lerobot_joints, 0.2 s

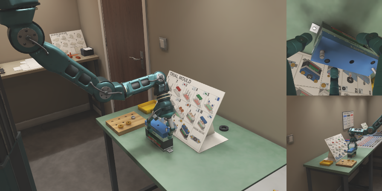R joints -20 37 57 -33 -94 -95, 552 125 96, -9 10 -99, -35 93 13, 94, tips 0 -54 152, 47 27 152, -50 29 152. Torso joints 831. Base. Camera 336 -943 746, 12 91 -39, 99 -15 -7
{"j1.pos": -19.6, "j2.pos": 36.8, "j3.pos": 56.7, "j4.pos": -32.7, "j5.pos": -94.2, "j6.pos": -94.6, "grip.pos": 64, "thumb_x.pos": 0.0, "thumb_y.pos": -54.4, "thumb_z.pos": 152.4, "index_x.pos": 47.2, "index_y.pos": 27.2, "index_z.pos": 152.1, "middle_x.pos": -49.9, "middle_y.pos": 28.8, "middle_z.pos": 152.0, "t1.pos": 830.6, "forward.pos": 0.0, "left.pos": 0.0, "turn_left.pos": 0.0}

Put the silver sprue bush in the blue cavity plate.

{"j1.pos": -19.6, "j2.pos": 36.8, "j3.pos": 57.0, "j4.pos": -32.8, "j5.pos": -94.4, "j6.pos": -94.7, "grip.pos": 64, "thumb_x.pos": 0.0, "thumb_y.pos": -55.4, "thumb_z.pos": 152.6, "index_x.pos": 48.4, "index_y.pos": 27.4, "index_z.pos": 152.1, "middle_x.pos": -48.3, "middle_y.pos": 27.7, "middle_z.pos": 152.0, "t1.pos": 830.6, "forward.pos": 0.0, "left.pos": 0.0, "turn_left.pos": 0.0}
